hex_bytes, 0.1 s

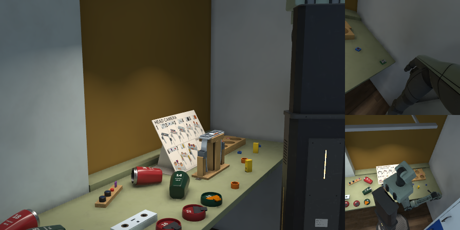R 801 345 1899, 0 100 0, 26 0 97, 83, tips 20 -13 147, 20 125 148, 8 52 90, -14 48 80. Base. Camera 1327, 0 16 99, 100 1 0

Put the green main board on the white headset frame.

80C8178028008007E452380381680C80179981A800800800800800800800800800
